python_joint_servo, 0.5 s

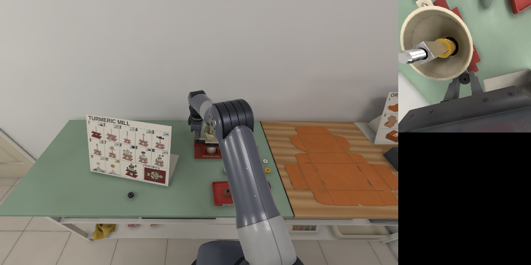R joints -22 64 45 0 71 116, 638 233 130, 0 -1 -100, -100 7 0, 25. Torso joints 573. Base. Camera 22 163 781, 70 7 -71, 11 -99 0
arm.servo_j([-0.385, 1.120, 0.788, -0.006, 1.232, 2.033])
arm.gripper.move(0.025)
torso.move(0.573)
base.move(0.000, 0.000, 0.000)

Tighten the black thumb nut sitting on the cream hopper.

arm.servo_j([-0.384, 1.118, 0.790, 0.004, 1.221, 2.609])
arm.gripper.move(0.010)
